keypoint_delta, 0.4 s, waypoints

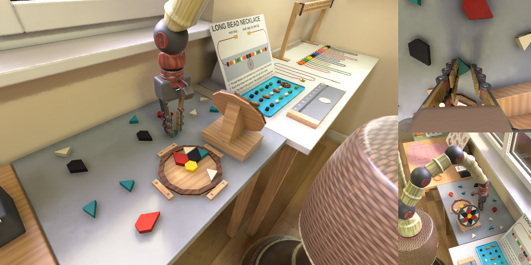R -60 414 515, 0 100 0, 80 0 61, 25. Camera 1202, 3 64 77, 100 -5 0

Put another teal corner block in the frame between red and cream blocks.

R502477495505500500494500500
